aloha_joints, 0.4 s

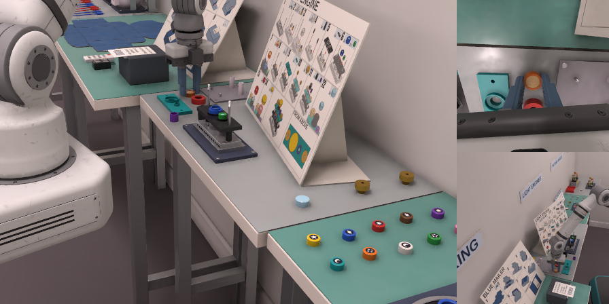R joints -29 47 90 0 43 127, 584 290 16, 0 0 -100, 99 -13 0, 26. Torso joints 471. Base. Camera -191 -827 481, 57 70 -42, 78 -62 2
[-0.507, 0.825, 1.570, -0.003, 0.745, 2.210, 0.24, 0.471, 0.000, 0.000, 0.000]

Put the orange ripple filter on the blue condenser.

[-0.497, 0.782, 1.599, -0.003, 0.760, 2.199, 0.15, 0.471, 0.000, 0.000, 0.000]
